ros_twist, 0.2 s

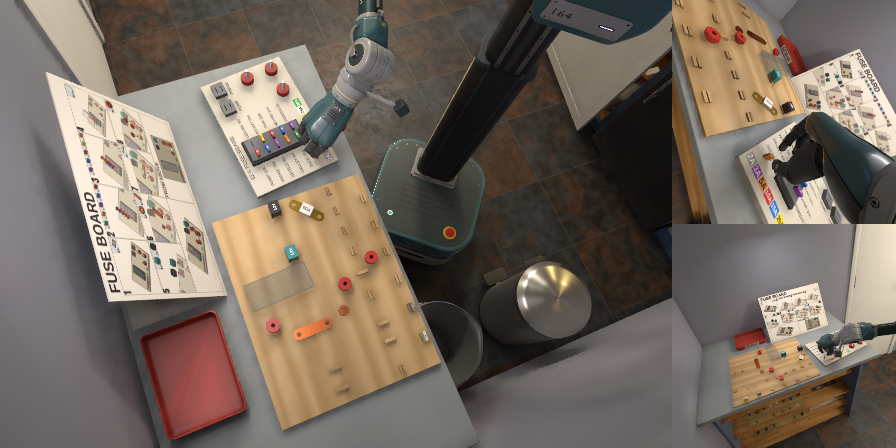R 315 -358 62, 4 -24 -97, 97 -22 10, 6, tips 15 32 125, 16 62 126, 6 43 74, -10 40 66, -21 39 59. Base. Camera 796 -244 1045, -32 -2 -95, -31 95 8

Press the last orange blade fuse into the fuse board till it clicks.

twist: {linear: {x: 0.004, y: 0.006, z: 0.008}, angular: {x: -0.69, y: 0.16, z: 0.00}}
gripper: {position: 0.006}
thumb: {thumb_x: 0.000, thumb_y: 0.000, thumb_z: 0.000}
index: {index_x: 0.000, index_y: 0.000, index_z: 0.000}
middle: {middle_x: 0.000, middle_y: 0.000, middle_z: 0.000}
ring: {ring_x: 0.000, ring_y: 0.000, ring_z: 0.000}
little: {little_x: 0.000, little_y: 0.000, little_z: 0.000}
cmd_vel: {linear: {x: 0.000, y: 0.000}, angular: {z: 0.00}}
